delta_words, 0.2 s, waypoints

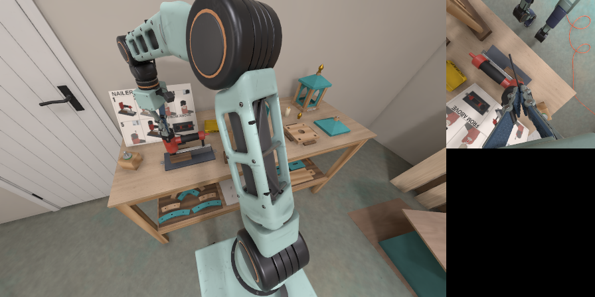R -233 385 467, 0 100 0, -27 0 -96, 3. Base. Camera 616, 0 72 69, 100 0 0

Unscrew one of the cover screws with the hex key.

R left 1 near 2 cw 29 close 3 B500500500
